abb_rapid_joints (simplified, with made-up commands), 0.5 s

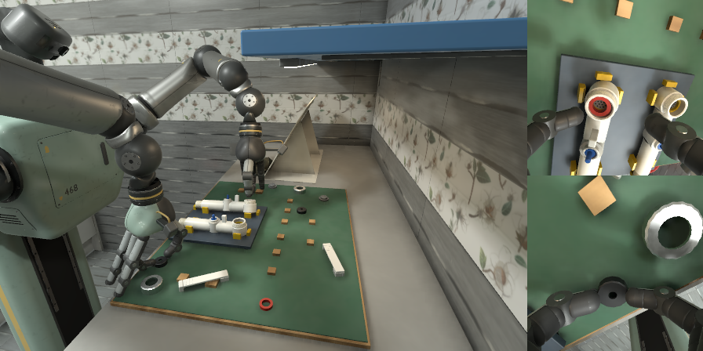R joints 134 29 -116 135 -61 25 -46, 368 -110 16, 0 0 -100, -49 -87 0, 20, tips 0 -21 129, 23 92 138, 0 16 130, -23 90 140. L joints 133 37 -120 111 -55 33 -92, 510 109 81, 4 -31 -95, 13 -94 31, 51, tips 0 34 132, 23 -100 131, 0 -35 136, -23 -103 129. Torso joints 552. Base. Camera 684 -533 397, -20 91 -37, 98 20 -2
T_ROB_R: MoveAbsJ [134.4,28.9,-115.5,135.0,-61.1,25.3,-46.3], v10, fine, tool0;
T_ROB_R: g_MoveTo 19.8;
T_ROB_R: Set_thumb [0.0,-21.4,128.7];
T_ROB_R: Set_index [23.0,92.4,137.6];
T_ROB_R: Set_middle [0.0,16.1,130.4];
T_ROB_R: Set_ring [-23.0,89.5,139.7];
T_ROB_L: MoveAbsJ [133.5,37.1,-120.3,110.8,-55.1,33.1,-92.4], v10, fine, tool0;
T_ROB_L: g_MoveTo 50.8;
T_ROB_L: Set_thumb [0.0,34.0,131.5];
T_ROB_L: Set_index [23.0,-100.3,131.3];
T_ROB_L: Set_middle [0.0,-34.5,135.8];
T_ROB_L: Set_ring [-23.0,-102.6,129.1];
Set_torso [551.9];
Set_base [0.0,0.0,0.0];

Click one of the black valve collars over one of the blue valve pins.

T_ROB_R: MoveAbsJ [134.3,29.0,-115.5,135.1,-61.0,25.1,-46.4], v10, fine, tool0;
T_ROB_R: g_MoveTo 4.9;
T_ROB_R: Set_thumb [0.0,-19.0,127.3];
T_ROB_R: Set_index [23.0,91.2,138.5];
T_ROB_R: Set_middle [0.0,11.1,128.0];
T_ROB_R: Set_ring [-23.0,91.5,138.7];
T_ROB_L: MoveAbsJ [133.5,37.5,-122.6,109.6,-55.1,35.7,-103.1], v40, fine, tool0;
T_ROB_L: g_MoveTo 39.9;
T_ROB_L: Set_thumb [0.0,36.0,135.1];
T_ROB_L: Set_index [23.0,-102.6,129.4];
T_ROB_L: Set_middle [0.0,-24.4,129.7];
T_ROB_L: Set_ring [-23.0,-101.6,130.1];
Set_base [0.0,0.1,0.0];
